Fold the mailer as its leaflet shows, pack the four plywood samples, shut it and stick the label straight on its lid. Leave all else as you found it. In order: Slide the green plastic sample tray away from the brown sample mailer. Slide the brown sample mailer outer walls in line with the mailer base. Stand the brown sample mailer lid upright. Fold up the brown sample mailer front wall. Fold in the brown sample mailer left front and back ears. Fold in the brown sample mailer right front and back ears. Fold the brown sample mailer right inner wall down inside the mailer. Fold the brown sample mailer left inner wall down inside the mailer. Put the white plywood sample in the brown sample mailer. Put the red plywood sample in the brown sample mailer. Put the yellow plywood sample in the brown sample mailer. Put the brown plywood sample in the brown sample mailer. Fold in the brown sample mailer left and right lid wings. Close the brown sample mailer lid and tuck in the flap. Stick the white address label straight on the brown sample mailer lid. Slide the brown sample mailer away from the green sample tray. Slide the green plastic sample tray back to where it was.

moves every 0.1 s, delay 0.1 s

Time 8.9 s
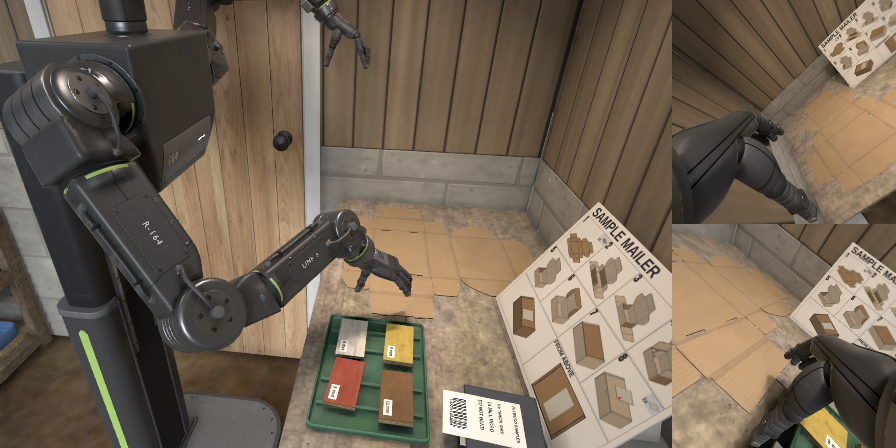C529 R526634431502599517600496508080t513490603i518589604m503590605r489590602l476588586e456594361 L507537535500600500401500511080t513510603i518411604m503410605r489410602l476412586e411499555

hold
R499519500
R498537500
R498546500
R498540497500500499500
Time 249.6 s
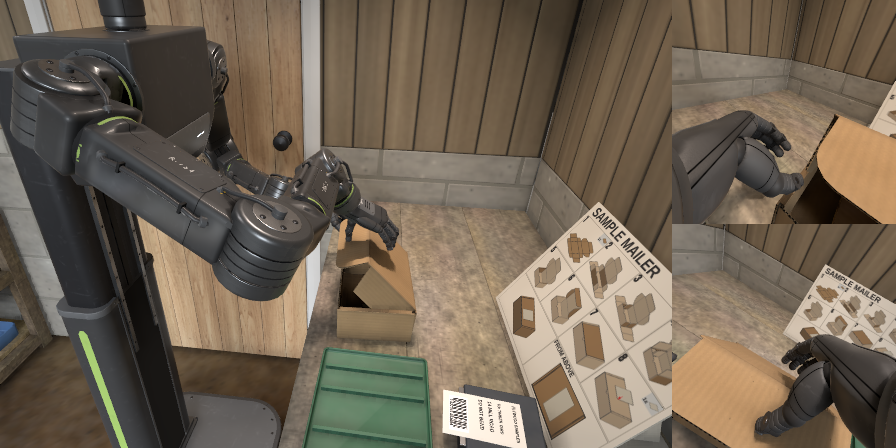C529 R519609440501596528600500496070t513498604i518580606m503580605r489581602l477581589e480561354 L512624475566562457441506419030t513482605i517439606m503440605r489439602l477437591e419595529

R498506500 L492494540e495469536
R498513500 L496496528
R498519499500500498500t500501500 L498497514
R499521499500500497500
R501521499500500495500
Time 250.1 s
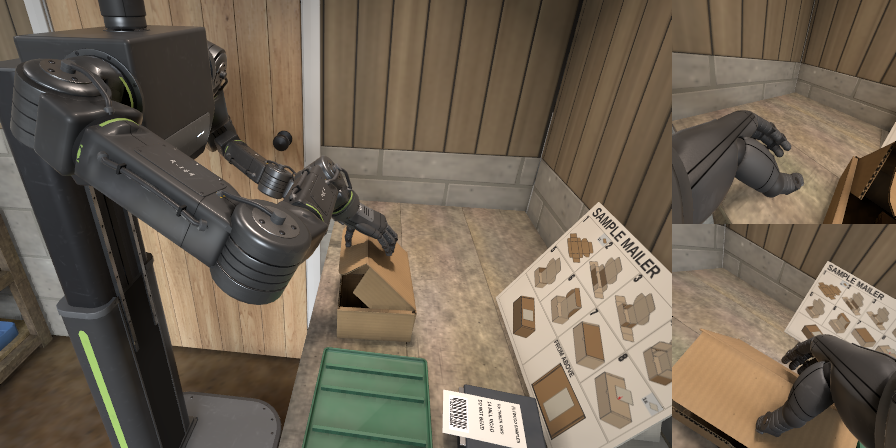C529 R519614440502596528600499496069t512498604i518580606m503580605r489581602l477581589e479563354 L509623489566562456441506420030t513482605i517439606m503440605r489439602l477437591e415584542

R503520499499500495500t500501501
R504518499499500495500e497508503
R504515499499500495500e498507503
R501513499500501494500e496508502
R497512499500501492500t499505501e494510501
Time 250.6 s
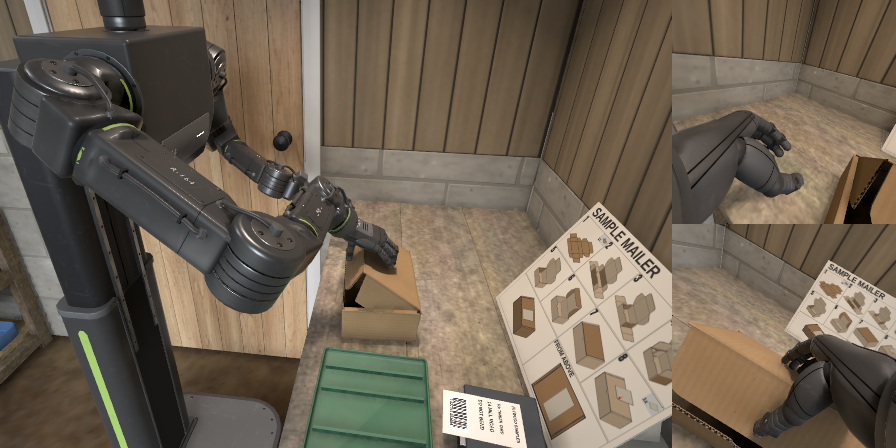C529 R520621440508596527600492496073t513495604i518580606m503581605r489581602l477581589e477568355 L508623489566562457441506419030t513482605i517439606m503440605r489439602l477437591e415584542

R495512499500501492500t500507501i500498500m500498500l500497502
R494512499499500491500t500510501i500497500m500497500r500499500l500496502
R494513500499500490500
R494513500499500489500m499496501r500498500
R496510500500500492500t500507501
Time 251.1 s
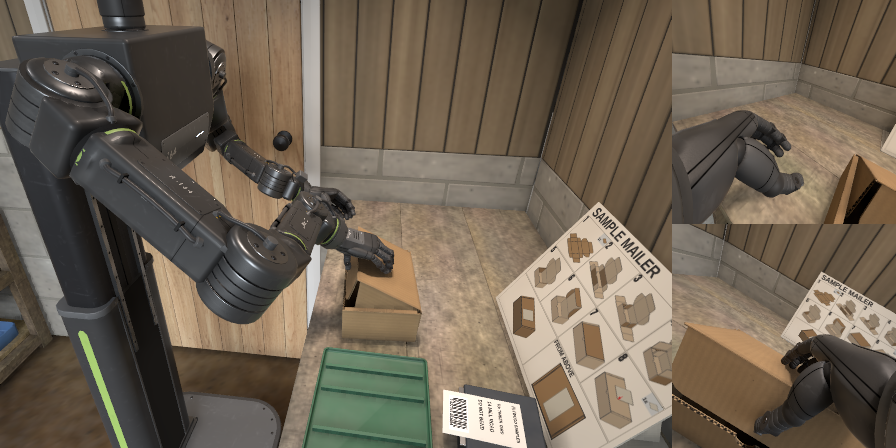C529 R519626440522594526598478496070t513498605i518578605m504582604r490582602l477577591e475572356 L508623489566562457441506419030t513482605i517439606m503440605r489439602l477437591e415584542

R498506499t500506501
Rr500498501
Rt500504501i500500501m500497501
Rt500502500i500501500
Rr500499500
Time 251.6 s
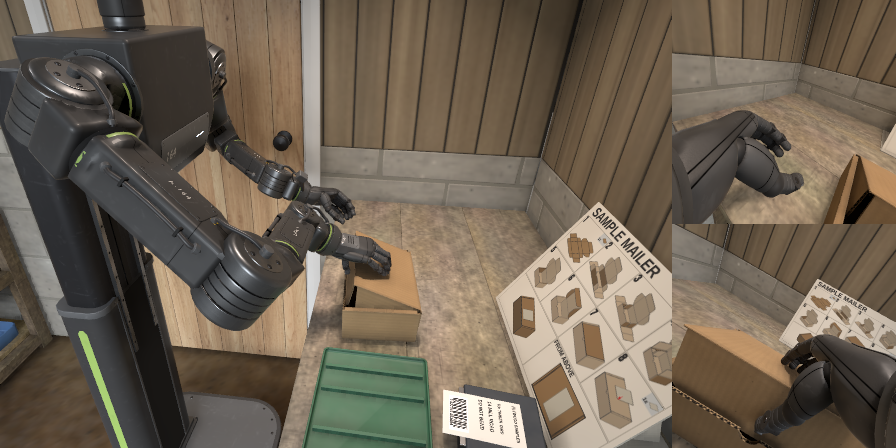C529 R518627440527592527596473496070t513497605i518579606m503582605r490582602l477577591e473575356 L508623489566562457441506419030t513482605i517439606m503440605r489439602l477437591e415584542

Rt500507501i500499500m500496500
L500500500
hold
Rr500498500
Ri500499500 L499500500
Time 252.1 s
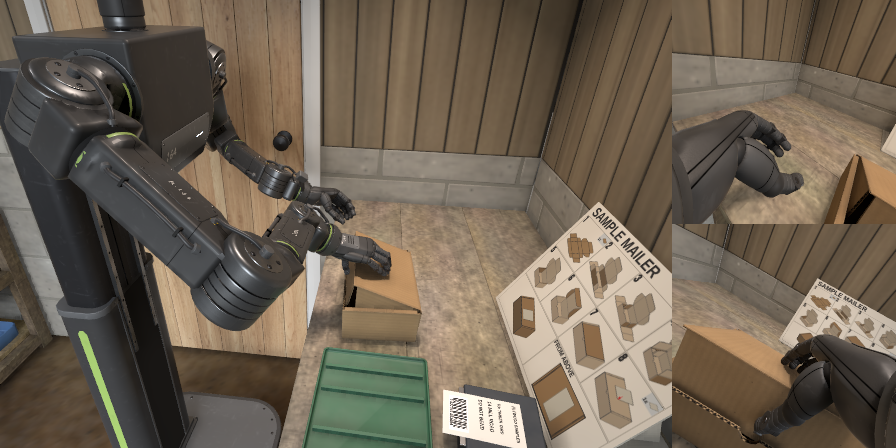C529 R518627440527592527596473496070t513497605i518578606m504581605r490582602l477577591e473575356 L509623489566562457441506419030t513482605i517439606m503440605r489439602l477437591e415584542

hold
Rr500497501
hold
R496498502500501508500
R490493506499501521500r499498500
R487492509499500528500m500495500r499499500l500499500e516483507
R490496507500500526500t500505500m500496500r500499500
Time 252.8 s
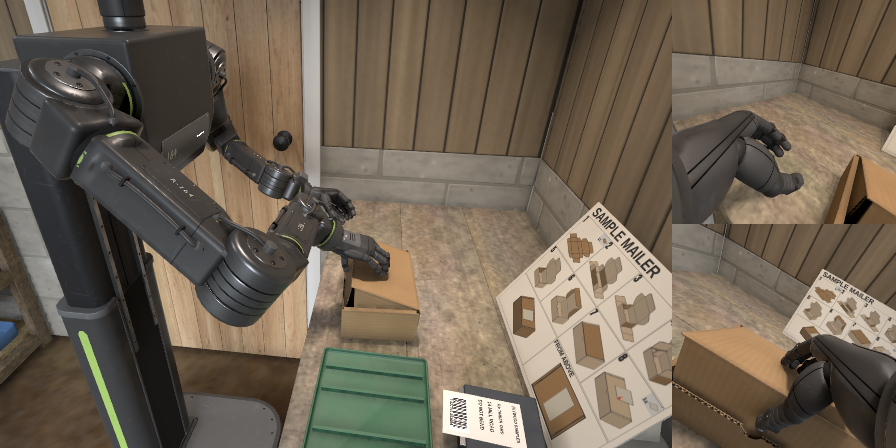C529 R516626441515596525599486495066t513501605i518577606m504581605r489581602l477577591e474574357 L509623489566562457441506419030t513482605i517439606m503440605r489439602l477437591e415584542

R496502503501500519500t500504500i500499500l500504498
R500508500501500512500t500502500m500496501l500499500 L499499499
R502510499501500507500l500498501
R503511499500500504500t499500500
R502509499t499498500i500502500m500501500l500505498
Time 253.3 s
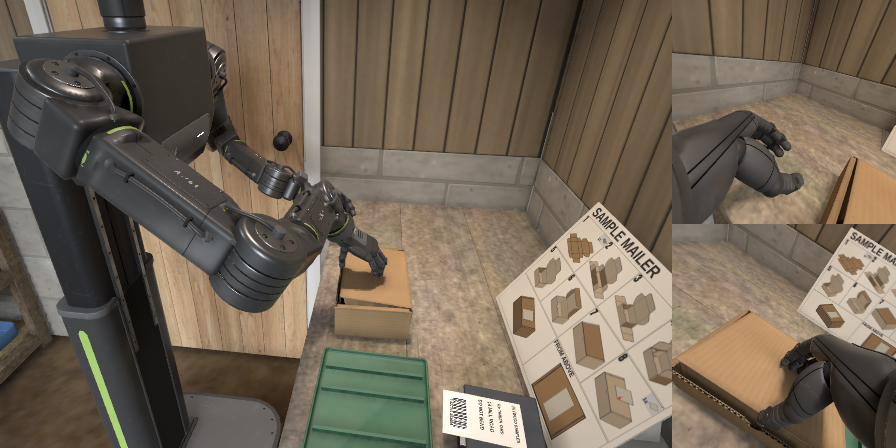C529 R515628442492597525599509495061t513504605i518577606m504578605r489580602l477576591e477570359 L509623489566562457441506419030t513482605i517439606m503440605r489439602l477437591e415584542

R501506500500500501500t500494499i500504499m499503500r500501500
R499499499500500500500m499505500r500502500
Rt500496499l500501500
Ri500501500m500503500r500502500l500501500
Rm501500500
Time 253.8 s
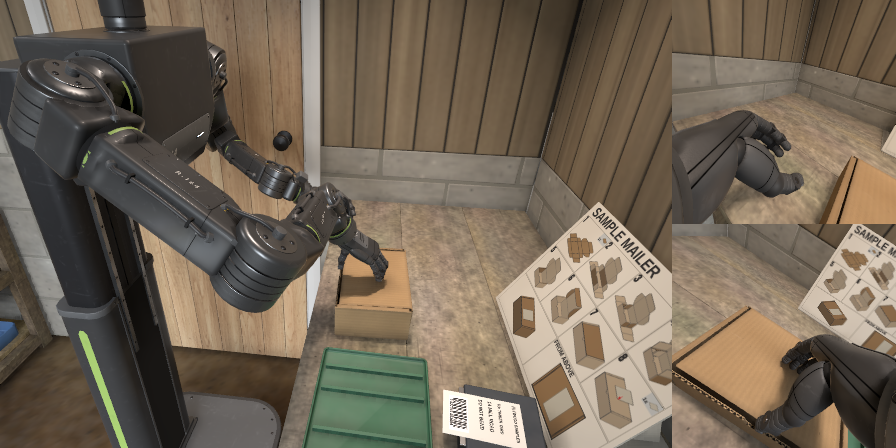C529 R515629442491597524599510495070t513498604i518580605m503582605r490581602l477582589e477571359 L509623489566562457441506419030t513482605i517439606m503440605r489439602l477437591e415584542

R499499500m500499500r500499500
Rr500499500
R499501500m500499500
R500504499
R500504499
hold
Rr500501500
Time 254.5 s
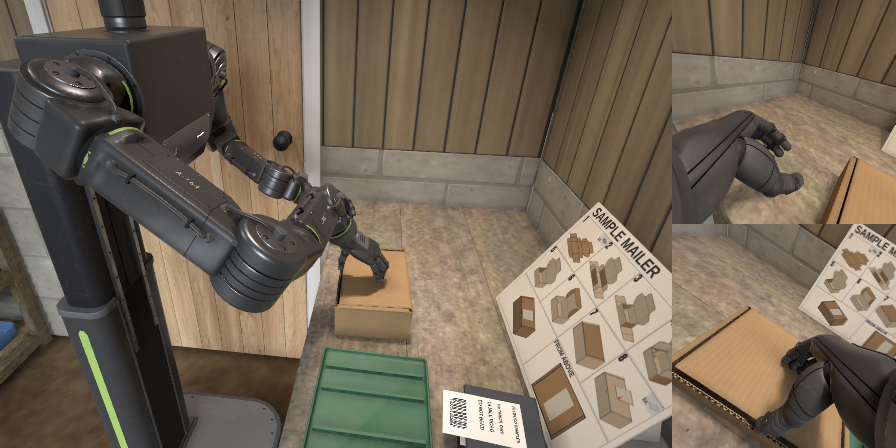C529 R515630442492597524599510495070t513498604i518581605m504580605r490580602l477582589e477571360 L509623489566562457441506419030t513482605i517439606m503440605r489439602l477437591e415584542

hold
hold
R499484496t500505500i500495500m500496500r500496500l500497501
R499469491500500499500t500511500i500490500m500490500r500491500l500492503
R500464474499501494500t500513500i500487500m500488500r500488500l500491502e499482474
R501473457497502489500t500502500i500499500m500499500r500494500e490484463
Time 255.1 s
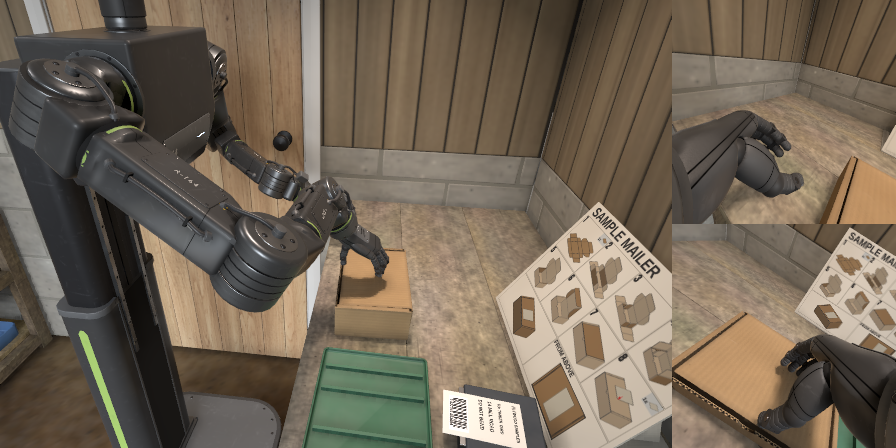C529 R515624441493597524599509495056t513505604i518574605m504574605r490574602l477577591e477570358 L509623489566562457441506419030t513482605i517439606m503440605r489439602l477437591e415584542

R501483442496503485500t500512500i500494500m500497500r500494500l500493500e481486454
R502489435495504484500t500502500i500497500m500497500r500498500l500498500e473489451
R502491432495504483500t500504500i500495500m500495500r500497500l500497500e468490452
R503493432494505483500t500505500i500497500m500498500e465490455
R504494433493505484500t501520496i499489499m500495499e464490459
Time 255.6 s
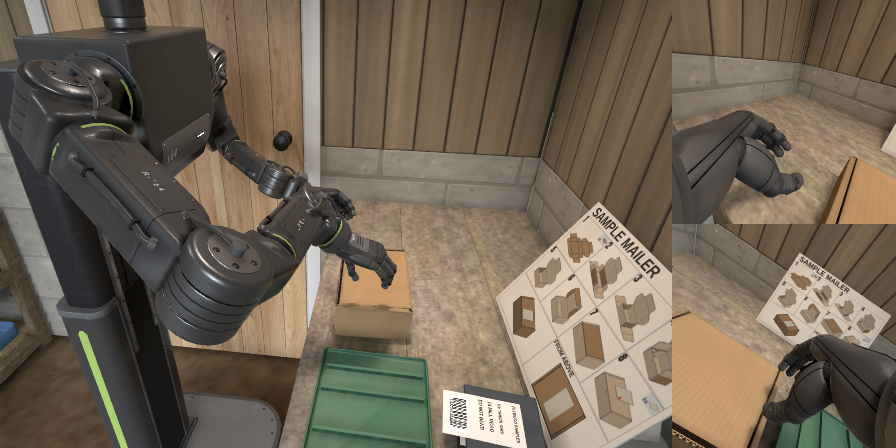C529 R518617415516597519599486490042t513513604i518567605m504568605r490567602l477569591e470564339 L509623489566562457441506419030t513482605i517439606m503440605r489439602l477437591e415584542

R505496433492506484500t500504500i500497500m500498500e465490465
R507498433491507485500t500494500i500502500e467490470
R509499433490507486500
R511500434490508487500
R511500434490508487500
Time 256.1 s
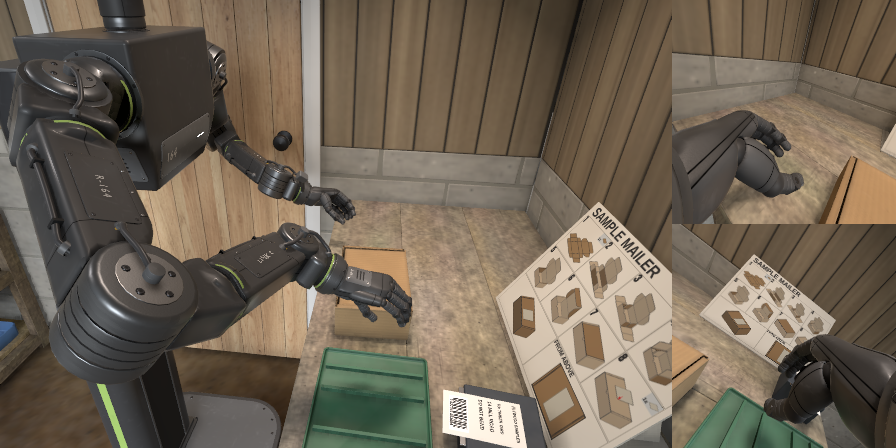C529 R524616386539592505591462485037t513515604i518565605m504565605r490566602l477568591e456559323 L509623489566562457441506419030t513482605i517439606m503440605r489439602l477437591e415584542

R511500435490508486500e477494486
R510500438490508487500e481494489
R507500453492506490500e488496493
R504500471495504494500
R501500488
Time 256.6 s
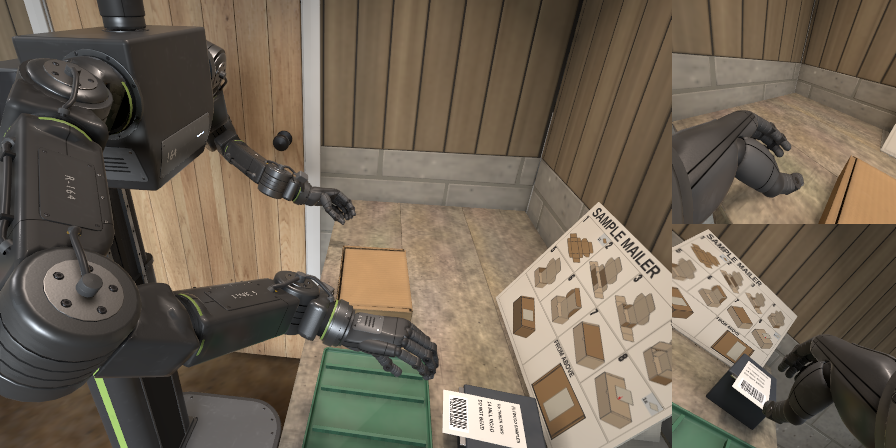C529 R530616360555583489581444481039t513514604i518565605m504565605r490566602l477568591e446557317 L509623489566562457441506419030t513482605i517439606m503440605r489439602l477437591e415584542

R500499496
hold
hold
hold
R505519500496501486500
R511538501492501473500
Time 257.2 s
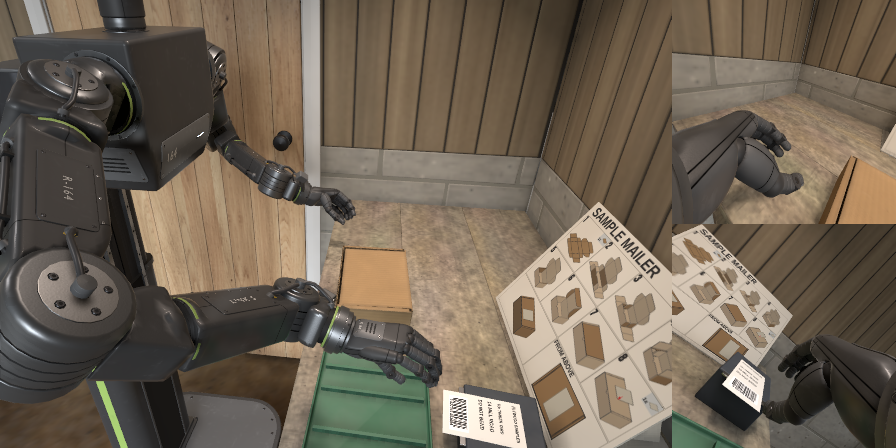C529 R531616358556582487579442481039t513514604i518565605m504565605r490566602l477568591e445556316 L509623489566562457441506419030t513482605i517439606m503440605r489439602l477437591e415584542

R514552503490500465500
R514549504491499466500e512565551
R514535503494499476500e506551544
R515519500497499487500e502533531
R518507496e503517519
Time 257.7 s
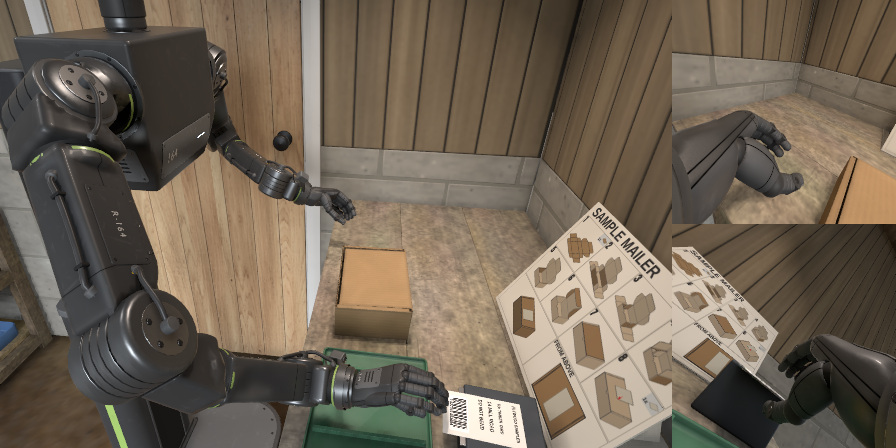C529 R539633358585549480547413488039t513514604i518565605m504565605r490566602l477568591e449579332 L509623489566562457441506419030t513482605i517439606m503440605r489439602l477437591e415584542

R519503494e505509513
R513502496
hold
hold
hold
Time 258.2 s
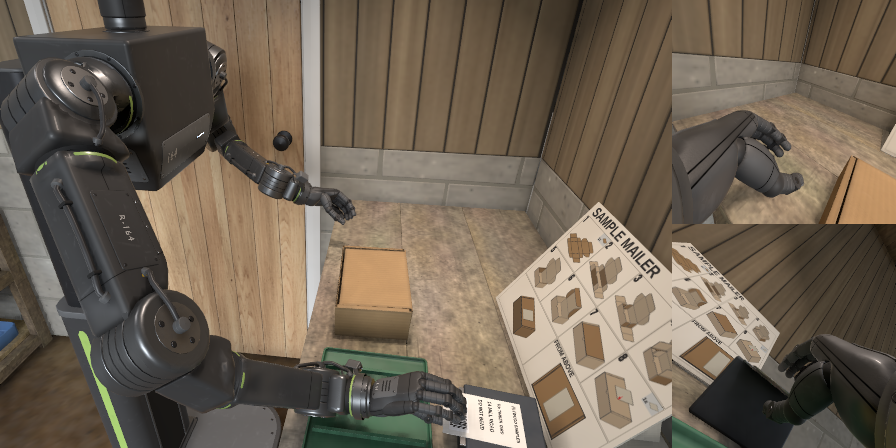C529 R545634357586547480546412489039t513514604i518565605m504565605r490566602l477568591e451583338 L509623489566562457441506419030t513482605i517439606m503440605r489439602l477437591e415584542

hold
Rt500505500i500495500m500495500r500495500l500494500
hold
Ri500495500m500495500r500495500l500494500
Rt500503500i500495500m500495500r500495500l499495500
Rt500503500i500495500m500495500r500495500l499495500
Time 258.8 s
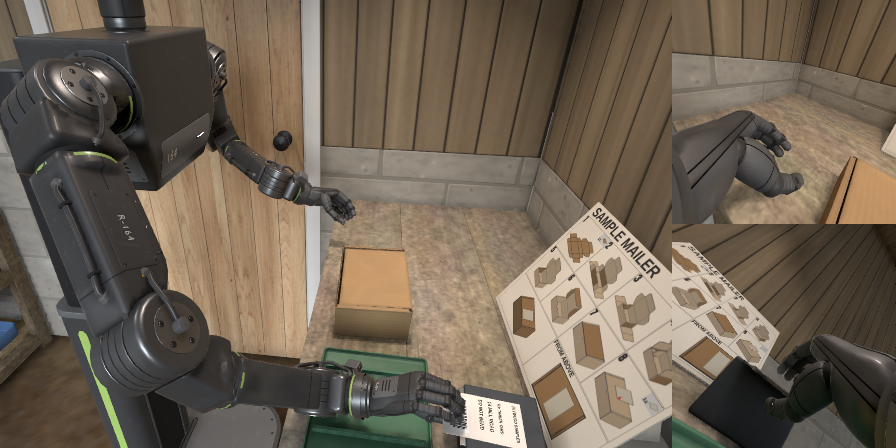C529 R545634357586547480546412489030t513518604i518560605m504561605r490562602l477562591e451583338 L509623489566562457441506419030t513482605i517439606m503440605r489439602l477437591e415584542

Rt500503500i500495500m500495500r500495500l500495500
Rt500503500i500495500m500495500r500495500l500495500
Rt500503500i500495500m500495500r500495500l500495500
Rt500503500i500495500m500495500r500495500l500495500
Rt500504500i500495500m500495500r500495500l500495500
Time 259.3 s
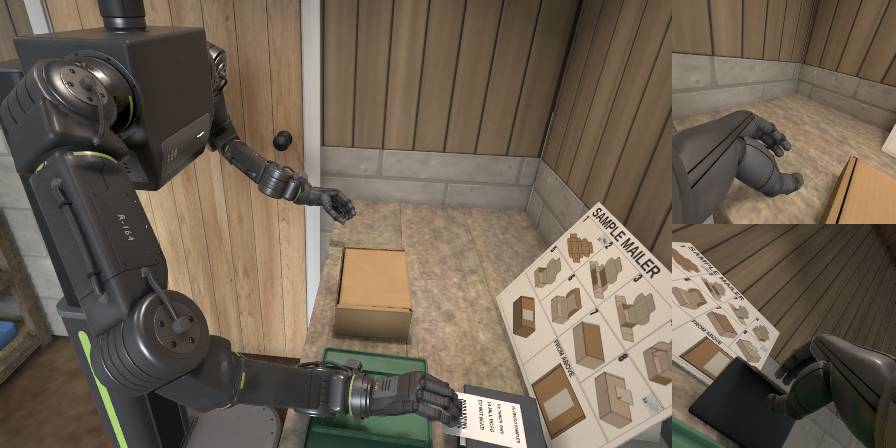C529 R545634357586547480546412489018t513522604i518553605m504553605r490554602l477554591e451583338 L509623489566562457441506419030t513482605i517439606m503440605r489439602l477437591e415584542

Rt500504500i500495500m500495500r500495500l500495500
Rt500504500i500495500m500495500r500495500l500495500
Rt500504500i500494500m500495500r500495500l500495500
Rt500504501i500495500m500495500r500495500l500496500
Rt499504500i500499499m500500499r500496500l500497500
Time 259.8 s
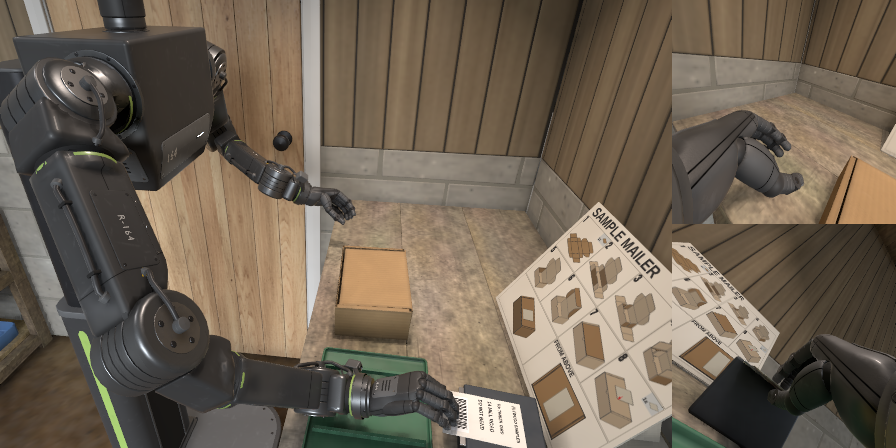C529 R545634357586547480546412489006t513527604i518546606m504546606r490546602l477547592e451583338 L509623489566562457441506419030t513482605i517439606m503440605r489439602l477437591e415584542

Rt499505500i500500499
Rt500506500i500501499
Rt500506500i500501499
Rt501504498i500494498r500498499l500497500
Rt501510496i499490497m500498499r500497499l500496500
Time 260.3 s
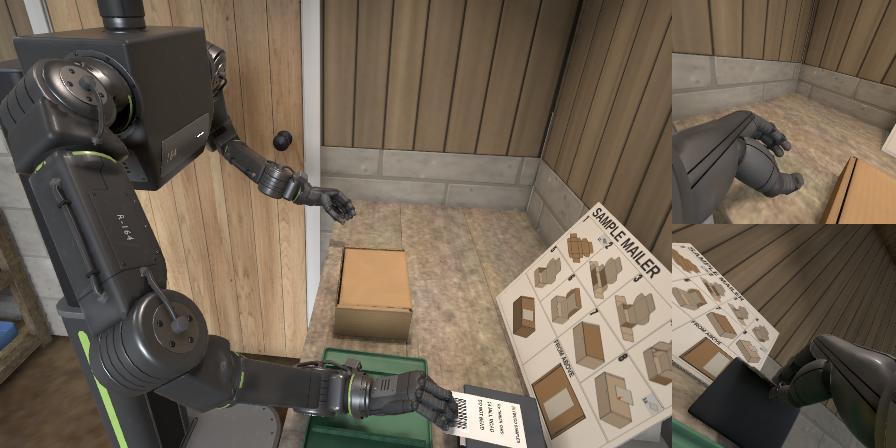C529 R544634357586547480546412489002t512531606i518545606m504546605r490544603l477544592e451583338 L509623489566562457441506419030t513482605i517439606m503440605r489439602l477437591e415584542

Rt502515494i499488496m500497499r500497498
Rt502516494i499488496m500497499
R499495500r501497499
R499485500t501514494m500498499r501498499
R499474501i496488495m500498499
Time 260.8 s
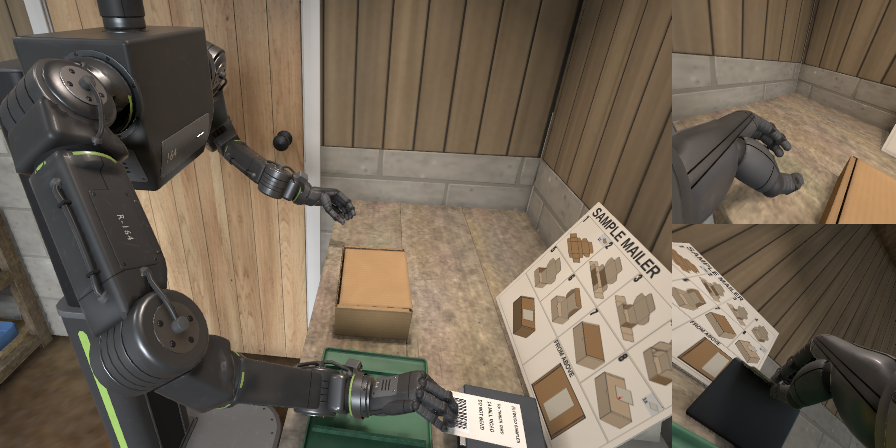C529 R545634356586547480545411489000t513533604i520543606m504544604r489542602l477540592e451583338 L509623489566562457441506419030t513482605i517439606m503440605r489439602l477437591e415584542

R498466501r500498499
R496460502m500497499r500499500
R494454502e492478477
R491456512
R488465527500499499500e491496492
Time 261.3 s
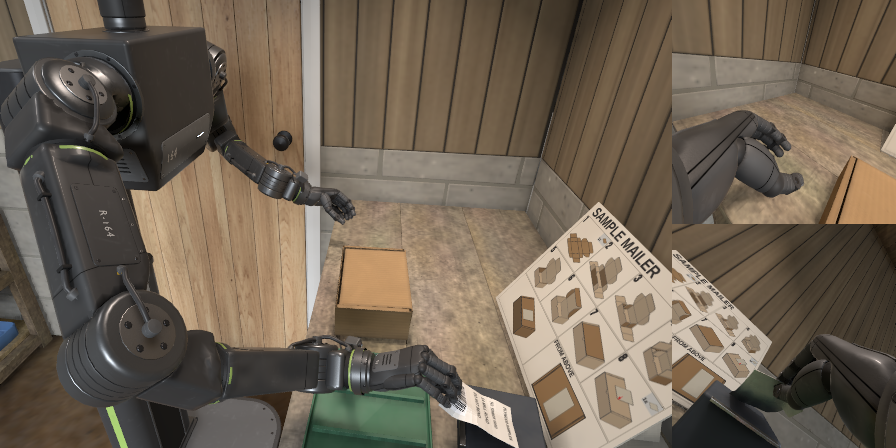C529 R544619357586547480546412489000t510534603i514541605m503545605r490541602l477540592e448576329 L509623489566562457441506419030t513482605i517439606m503440605r489439602l477437591e415584542

R486478545500497499500t505512496i502490496m500496498e487517507
R484489559e486531520
R482496567499496500500e487539530
R482500571500496500500e488541538
R482501572500496499500e487541543
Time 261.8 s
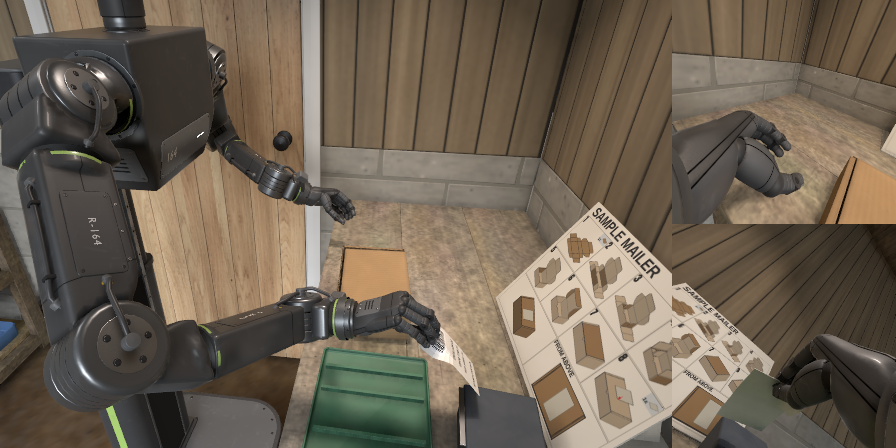C529 R537610376586547483546412490000t511534604i516541605m503544605r490541602l477540592e443582332 L509623489566562457441506419030t513482605i517439606m503440605r489439602l477437591e415584542

R482501572500496499500e490537546
R481501572500496499500e490534549
R481500571500496500500e492529549
R481500571500496500500
R482500571500495500500e493521553
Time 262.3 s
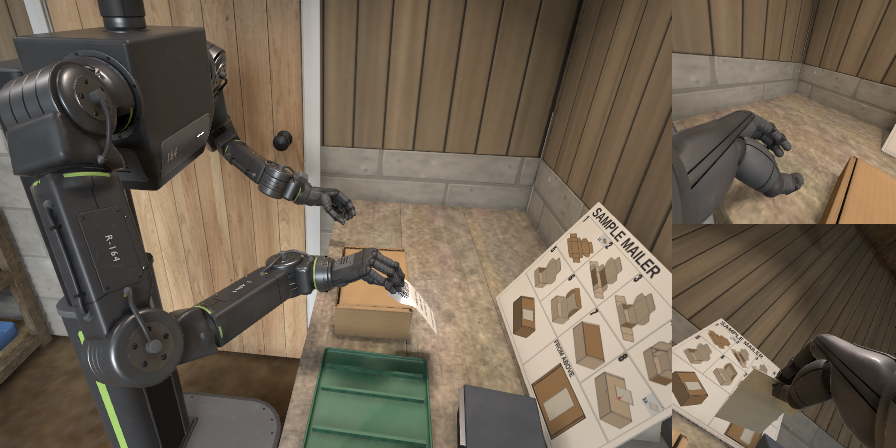C529 R528610407587547488547412493000t511534604i517541605m503544605r490541602l477540592e437598352 L509623489566562457441506419030t513482605i517439606m503440605r489439602l477437591e415584542

R482500570500495499500e493517554
R482500567500496499500e495513552
R485500554500497500500
R491499531
R496499511501498500500
